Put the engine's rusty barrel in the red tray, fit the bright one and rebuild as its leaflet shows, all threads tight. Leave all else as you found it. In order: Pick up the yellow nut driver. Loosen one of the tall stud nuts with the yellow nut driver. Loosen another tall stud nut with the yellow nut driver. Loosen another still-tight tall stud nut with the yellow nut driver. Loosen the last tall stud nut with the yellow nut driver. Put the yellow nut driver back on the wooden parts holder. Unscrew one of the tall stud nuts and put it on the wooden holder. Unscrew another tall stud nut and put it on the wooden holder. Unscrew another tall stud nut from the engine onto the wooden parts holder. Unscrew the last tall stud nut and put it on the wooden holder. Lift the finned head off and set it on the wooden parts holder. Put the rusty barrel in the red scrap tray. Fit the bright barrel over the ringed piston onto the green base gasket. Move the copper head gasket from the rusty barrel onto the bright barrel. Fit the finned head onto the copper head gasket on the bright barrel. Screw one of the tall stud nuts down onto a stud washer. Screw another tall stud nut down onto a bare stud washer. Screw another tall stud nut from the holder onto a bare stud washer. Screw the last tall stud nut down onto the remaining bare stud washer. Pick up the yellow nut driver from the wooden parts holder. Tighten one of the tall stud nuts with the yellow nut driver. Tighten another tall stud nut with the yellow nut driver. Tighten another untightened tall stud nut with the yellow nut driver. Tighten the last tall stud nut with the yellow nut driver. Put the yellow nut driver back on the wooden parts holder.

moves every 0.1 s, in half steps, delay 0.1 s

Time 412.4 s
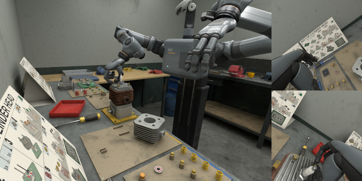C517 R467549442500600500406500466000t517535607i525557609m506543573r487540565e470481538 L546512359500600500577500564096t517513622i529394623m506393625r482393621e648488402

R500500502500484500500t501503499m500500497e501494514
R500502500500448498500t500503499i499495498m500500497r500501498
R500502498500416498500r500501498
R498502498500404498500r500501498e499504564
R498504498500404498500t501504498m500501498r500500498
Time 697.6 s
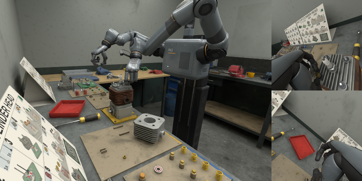C517 R436534495500600500417500444009t517528607i526564609m506543574r487540567e490482594 L490549436500600500515500599008t517471608i525438609m506455569r487458561e564456424

Lm500501505r500501505
Lm500501504
L502498498500520502500e514490495
L500500496500556502500r500500501
L500502496500582500500
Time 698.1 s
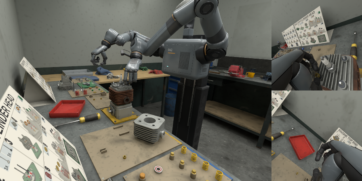C517 R436534496500600500417500444009t517528607i526564609m506543574r487540567e490482594 L490549435500600500533500594006t517470608i525438609m506457574r487459566e568454422

L500502496500590500500e562502449
L500500496500570500500
L500500498500534502500
hold
hold
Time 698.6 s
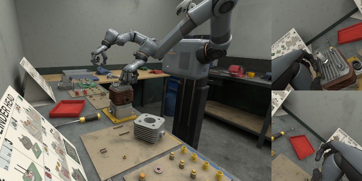C517 R436534495500600500417500444009t517528607i526564609m506543574r487540567e490482594 L490549435500600500573500568006t517470608i525438609m506457574r487459567e578455413

hold
hold
Lt500498500i500503500
Lt500496500i499505500
Lt500496500i499505500
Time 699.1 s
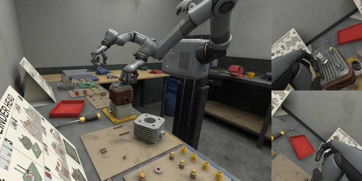C517 R436534495500600500417500444009t517528607i526564609m506543574r487540567e490482594 L490549435500600500573500568003t517468608i525440609m506457574r487459567e578455413

Lt500497500i499505500
Lt500502500i499505500
Li499505500
L500500500t501499499i500502499
L502500502500498498500t501495498i500503497m500500498r500500498
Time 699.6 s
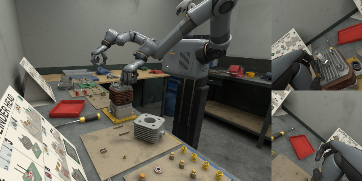C517 R436534495500600500417500444009t517528607i526564609m506543574r487540567e490482594 L489549435500600500573500568001t517468608i525446610m506457574r487459567e578455413

L502500502500496500500t501494498i500503497m500500497r500500497
L502498502500488500500m500500497
L502498502500456500500t501495498i500505497m500500497r500500497e468492529
L502498502500420500500m500500497r500500497
L500498504500404500500t501495498i500506497m500500497e434502556
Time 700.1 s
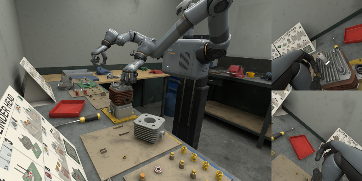C517 R436534495500600500417500444009t517528607i526564609m506543574r487540567e490482594 L490549435500600500547500588000t517466607i525446608m506456570r487459562e571454419

L500498506500400498500t502494498m500500497r500500497
L499498506500400498500i499506497m500500497
L497498506500400500500m500500497r500499497e440528547
L495498506500400500500t503494497m500500497
L494498504500406498500m500499498r500499498
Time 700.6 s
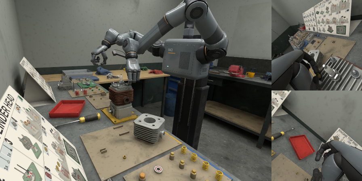C517 R437534495500600500417500444009t517528607i526564609m506543574r487540567e490482594 L491549436499600500466500594000t515465607i524447609m506456566r487459558e558458429

L492496503500440498500
hold
L494496499
L494494497
L494494497
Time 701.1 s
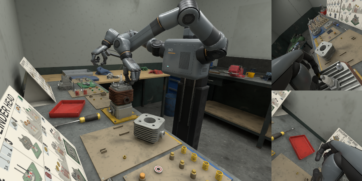C517 R437534495500600500417500444009t517528607i526564609m506543574r487540567e490482594 L491549437500600500435500576000t515464606i524447609m506455564r487458557e552463433

L494494499t503494498i499507496m500500499r500499499
L494496499
hold
hold
Lt502496499i500505498
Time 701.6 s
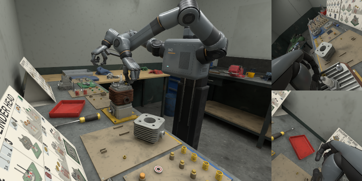C517 R436534495500600500417500444009t517528607i526564609m506543574r487540567e490482594 L490548437500600500435500576000t517460606i524450607m506455563r486457556e552463433

hold
hold
Li500505497
Lt502495498
hold
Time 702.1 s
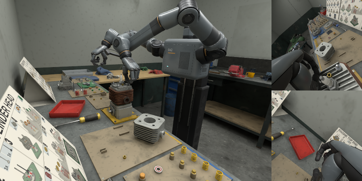C517 R436534496500600500417500444009t517528607i526564609m506543574r487540567e490482594 L490548437500600500435500576000t517460606i524451608m506455563r486457556e552463433

L500502500i500505498
Lt501501500i500501500
Li500500501m500500502r500501502
L500502500i500499500m500500503r500501503
Li500499500m500500504r500501503
L500500500t500499500r500501503
L500502500500504500500t500502501i500498501m500501503r500501503
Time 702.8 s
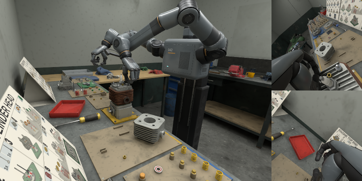C517 R436534495500600500417500444009t517528607i526564609m506543574r487540567e490482594 L490548437500600500435500576000t517461606i524449608m506456567r487459560e552463433

L500506500500512500500t500506501i501492501m500501505r500501505
L500508498500546500500t500509502i501488501m500500506r500500506
L502506496500584500500t500509502i501488501m500500506r500500505
L502502496500604500500i501494500m500500503e553462465
L502500496500604502500t500502500
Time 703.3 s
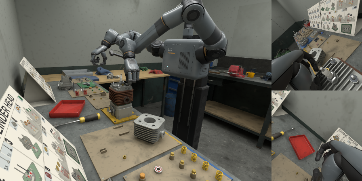C517 R436534495500600500417500444009t517528607i526564609m506543574r487540567e490482594 L490549436501600500484500599007t517470608i525437609m506456575r487459567e559458428

L502500500500570502500t500499500i500501500
Lt500499500i500501500
hold
L498498500500500500500
L500498500
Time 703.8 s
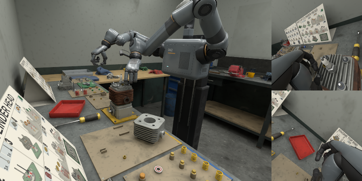C517 R436534496500600500417500444009t517528607i526564609m506543574r487540567e490482594 L490549436500600500514500599006t517470608i525438609m506456575r487459567e564456424

L502498500500504500500
L502500496500534500500
L500500494500568500500e545488466
L500500496500584502500
L500500498500586502500
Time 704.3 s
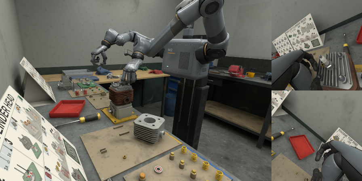C517 R436534496500600500417500444009t517528607i526564609m506543574r487540567e490482594 L490549435500600500553500585006t517470608i525438609m506456575r487459567e572454417

L500502498500556500500
L500502498500522500500
L498500502
hold
hold
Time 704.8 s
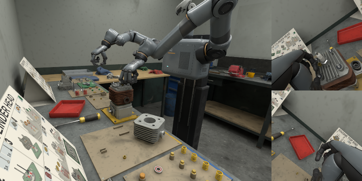C517 R436534496500600500417500444009t517528607i526564609m506543574r487540567e490482594 L489549435500600499573500568006t517470608i525438609m506456575r487459567e578456413

hold
Lt500496500i499505500
hold
Li499505500
Lt500497500i499505500
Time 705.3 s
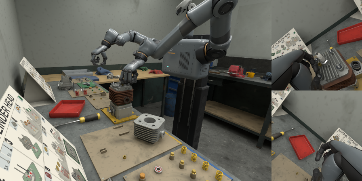C517 R436534495500600500417500444009t517528607i526564609m506543574r487540567e490482594 L489549435500600500573500568000t517466608i525442609m506456575r487459567e578456413

L500500500500498500500i499505500
Lt500497500i499505500
Lt500496500i499504500
L502500500500498500500t500500499i500501500
L502500500500496500500t501498498i500502498r500500499
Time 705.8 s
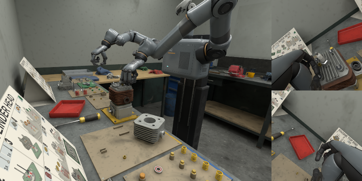C517 R436534495500600500417500444009t517528607i526564609m506543574r487540567e490482594 L489549435500600500572500569000t517464608i524448610m506456575r487459567e577456413

L502502500500490500500t501496497i500505496m500500497r500500497e493494511
L502500502502456500500t501494497i499506495e468490531
L502498502500420500500t501495498i500505497m500500497r500500497
L500498506500404500500t501496498m500500497r500500497
L501500508500402500500m500500497r500500497e434512556
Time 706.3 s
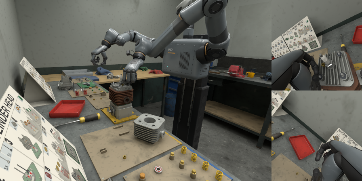C517 R436534495500600500417500444009t517528607i526564609m506543574r487540567e490482594 L490549435499600501529500596000t516461606i524449607m506456571r487459563e568455421

L499500508500400498500t502497499i500504498m500500497r500500497e436518555
L497500508500400498500m500500497r500500497e440528547
L497500506500400498500t502496499i499505498m500500497e445536539
L494500504500408498500m500500497r500499497
L494500502500442498500t503496499i500506497m500500497
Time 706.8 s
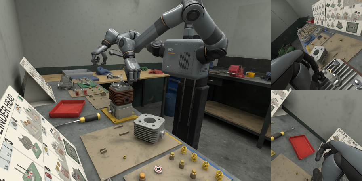C517 R437534495500600500417500444009t517528607i526564609m506543574r487540567e490482594 L491549436500600500448500586000t516460606i524450608m506456566r487459559e556460431

L494498502t503496499m500499498
L494498500r500499499e497498510
L494496500t503496498i500507496m500499499e499490514
Le499488516
L494494500
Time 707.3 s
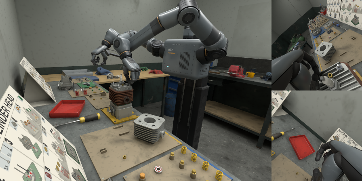C517 R436534495500600500417500444009t517528607i526564609m506543574r487540567e490482594 L491548437501600500435500576000t515458606i524450609m506455564r486458557e552462435

hold
hold
Lt502496499i499505497
hold
Lt503495498i500505496
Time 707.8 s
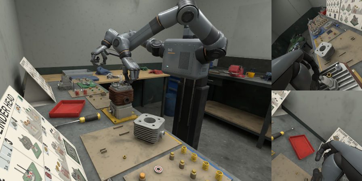C517 R436534496500600500417500444009t517528607i526564609m506543574r487540567e491482594 L490548437500600500435500576000t516459606i524451609m506455563r486458557e552462435

hold
L500504500
L500506500
L500506500t502500500i500502499m500500499r500499499
Lt501501501i500501500m500500501r500500501
Lm500501503r500501503
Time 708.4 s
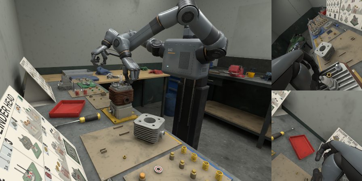C517 R436534496500600500417500444009t517528607i526564609m506543574r487540567e490482594 L490548437500600500435500576000t516459606i524451608m506455563r486457556e552462435

Lm500501504
Li500500499m500501503r500501503
L500500500t501501501m500500502
Lm500500502
Lr500500501
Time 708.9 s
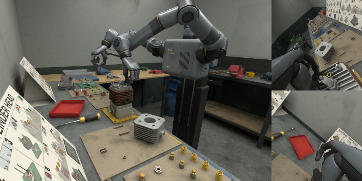C517 R436534495500600500417500444009t517528607i526564609m506543574r487540567e490482594 L490548437500600500435500576000t516459606i524449608m506456568r487459560e552462435

Li500501500
hold
L500504498500502500500t500503501i500498500m500500501r500500501
L502506498500510500500t501507501i501492501m500500504r500501503
L502506498500542500500t500511502i501487501m500500506r500501505
L502506496500582500500t500511502i501488501r500501505
L502504496500604502500t500509502e552460470
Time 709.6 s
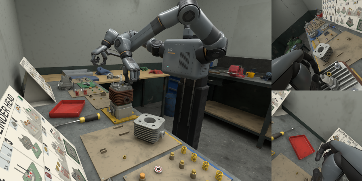C517 R436534496500600500417500444009t517528607i526564609m506543574r487540567e490482594 L490549436500600500453500588002t517467607i525440609m506456573r487460565e556459432

L502498496500606502500t500503500i500498500r500500501
L502498500500574500500t501500500
L502500502500530500500t500499500i500501500
Lt500499500
Lt500498500i500501500
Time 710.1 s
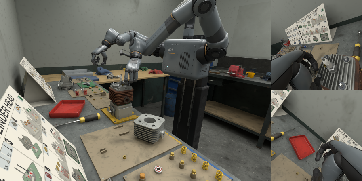C517 R436534495500600500417500444009t517528607i526564609m506543574r487540567e490482594 L491549436500600500514500599008t517471607i525436609m506456575r487460567e564454427

hold
hold
L500500496500542502500e526490480
L496500494500584502500
L500500496500598500500e566496444
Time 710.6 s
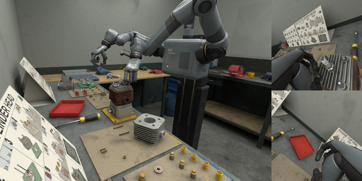C517 R436534496500600500417500444009t517528607i526564609m506543574r487540567e490482594 L490549436500600500526500597007t517470607i525437609m506456575r487460567e566453425

L502502496500592500500
L502502498500560502500
L500500500
L498500502502504500500
hold
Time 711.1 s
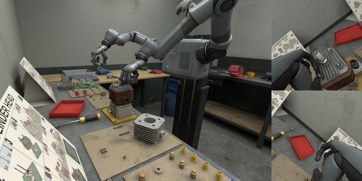C517 R436534495500600500417500444009t517528607i526564609m506543574r487540567e490482594 L490549435500600500578501563007t517470607i525437609m506456575r487460567e579453414

hold
hold
Li500503500
Lt500497500i499505500
Li499505500
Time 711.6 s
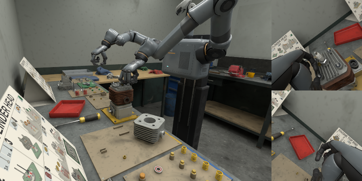C517 R436534495500600500417500444009t517528607i526564609m506543574r487540567e490482594 L490549435500600500578500563005t517469607i525439609m506456575r487460567e579454414

Lt500497500i499505500
Lt500497500i499505500
L500498500500498500500t500497500i499505500
Lt500497500i499505500
L500500500500498500500t500496500
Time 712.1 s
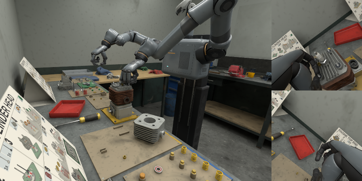C517 R436534495500600500417500444009t517528607i526564609m506543574r487540567e490482594 L489549435500600500577500563000t517465608i524447609m506456575r487460567e579453414

L500500502500496500500t500496500i500500499
L502500502500490500500t501499499i500502498
L502500502500454500500t501497498i499505497m500500498r500500498e467490533
L502500502500416500500m500500497r500500497
L502500504498400498500m500500497r500500497e431500562
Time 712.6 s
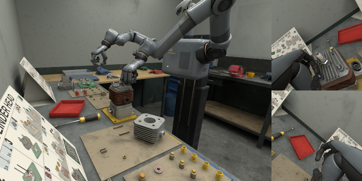C517 R436534495500600500417500444009t517528607i526564609m506543574r487540567e490482594 L490549435499600501560500580000t517464608i524448609m506456574r487460566e572452420

L502500506500396498500t502495498i500505498m500500497r500500497
L500500506500394498500t503494497m500500497r500500497
L499500506500394498500t503494497i499506497m500500497r500500497e436530550
L497500506500396498500t504493496i500507496m500500497r500500497
L495500506500402498500t503493497m500500497r500500497
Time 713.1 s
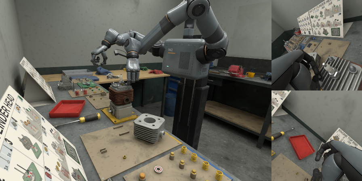C517 R437534495500600500417500444009t517528607i526564609m506543574r487540567e490482594 L491549436500600500467500594000t515462607i524450609m506456569r487460561e556458433

L494500504500438500500m500500497
L494500502
L494498500i499507496m500500497r500499499
L494496500500500500500
hold
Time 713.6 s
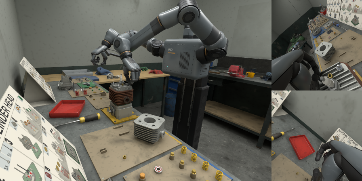C517 R437534495500600500417500444009t517528607i526564609m506543574r487540567e490482594 L491548436500600500435500576000t515459606i524450609m506456564r487459558e552462435

L494494500t503496498i499508495m500499499r500499499
hold
hold
Lr500499499
L498500502t503497500i500502498m500500501r500499500
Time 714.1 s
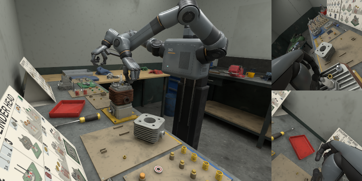C517 R436534495500600500417500444009t517528607i526564609m506543574r487540567e490482594 L490548437500600500435500576000t515459606i524452609m506455563r487458557e552462435

Lt503496499i500502497m500500502r500500501
Li500503497
Lt503495498i500505496
Lt502495498
L500502500t502497499i500504497m500500498r500499498
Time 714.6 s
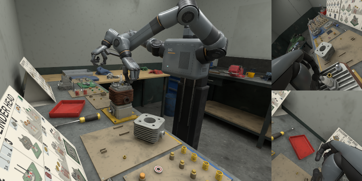C517 R436534496500600500417500444009t517528607i526564609m506543574r487540567e490482594 L490548437500600500435500576000t516459606i524450609m506455564r486457557e552462435

L500504500t501501500i500501499m500500499r500500499
L500506500m500501501r500501501
Li500500499m500501503r500501503
Lm500501504r500501503
Lt501501501m500500503r500500503
hold
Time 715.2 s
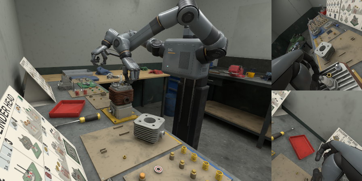C517 R436534496500600500417500444009t517528607i526564609m506543574r487540567e490482594 L490548437500600500435500576000t516459605i524450608m506456568r487459560e552462435

Lr500500501
L500500500
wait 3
L500500500i500500499
Li500500499m500500501
Li500500499
Li500501500
Lt501502501
L502504498500504500500t500504501i500497500m500500501r500501502
L502506498500518500500t500509501i501490501m500500504r500501504
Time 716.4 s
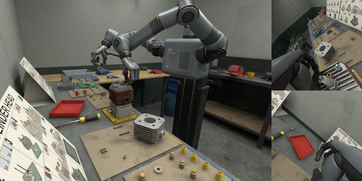C517 R436534495500600500417500444009t517528607i526564609m506543574r487540567e490482594 L490548437500600500436500577000t516461606i524449608m506456569r487459561e552462435

L502506496500554500500t500511501i501487501m500500505r500501505
L502504496500590500500t500510502i501490501m500500505
L502500496500606500500t500504501r500500502e555460465
L502500498500600502500i500499500m500500501
L504500500500560502500t501499500
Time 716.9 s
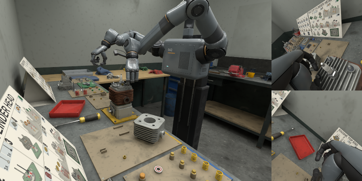C517 R436534495500600500417500444009t517528607i526564609m506543574r487540567e490482594 L490549436500600500505500600009t516471607i525436609m506456575r487460566e563455427

L502500500500520500500i500501500
hold
L496500500500500500500t500499500i500501500
L498500500500510502500
L500500496500546502500e530490477
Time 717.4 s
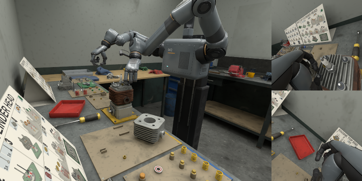C517 R436534496500600500417500444009t517528607i526564609m506543574r487540567e490482594 L490549436500600500517500598007t517470607i525437609m506456575r487460566e565454425

L500500494500582502500
L500500496500598500500e566498444
L500502496500590500500
L498502498500554502500
L498500500502520502500
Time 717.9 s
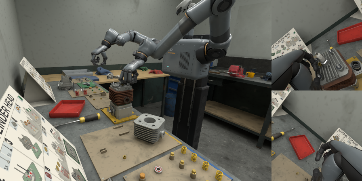C517 R436534495500600500417500444009t517528607i526564609m506543574r487540567e490482594 L489549435500600499577501563007t517470607i525437609m506456575r487460566e578454414

L500500502502504500500
hold
Lt500498500i499503500
Lt500496500i499505500
L500500500i499505500
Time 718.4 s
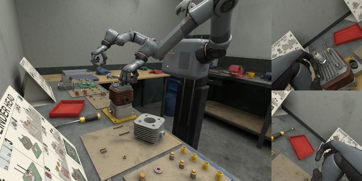C517 R436534496500600500417500444009t517528607i526564609m506543574r487540567e490482594 L489549435500600500579500562005t517469607i525439609m506456575r487460566e579454413

Lt500497500i499505500
Lt500497500i499505500
L500500500500498500500i499505500
L502500500t500497500i499505500
Lt500501500i500501500
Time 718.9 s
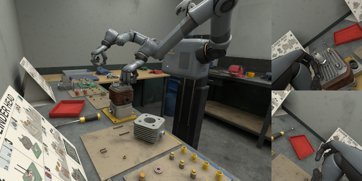C517 R436534495500600500417500444009t517528607i526564609m506543574r487540567e490482594 L489549435500600500578500563000t517464608i524447610m506456575r487460566e579454413

L500500500500498500500t501499499i500502498m500500499
L500500500500496500500t501496498i500505496m500500497r500500497
L502500502500486500500t501494497i499506496e489492513
L502500502500450500500t501495498i500504498m500500497r500500497
L504500504500414498500t501497499m500500497r500500497e440492553
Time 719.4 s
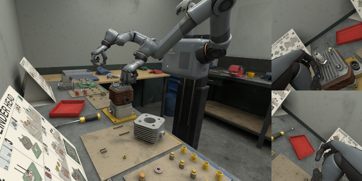C517 R436534495500600500417500444009t517528607i526564609m506543574r487540567e490482594 L489549435500600501566500575000t517464607i524448608m506456572r487460564e575453417

L502498504500398498500t501496498m500500497r500500497
L502498506498394498500m500500497r500500497e431512560
L500500506498394498500t502495497i500505497m500500497r500500497
L500500506500394498500t502494498i500506497m500500497
L498500504500394500500m500500497r500499498e445536541
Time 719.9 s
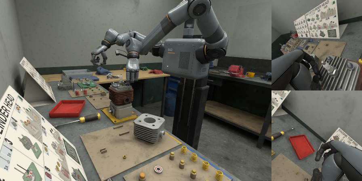C517 R436534495500600500417500444009t517528607i526564609m506543574r487540567e490482594 L490549436500600500474500597000t516464607i524448609m506456567r487460559e558457430

L498500504500406500500t502494497m500500497r500499498
L498498504500444498500
Lm500499498r500499499
L498498500500496500500
L498496500
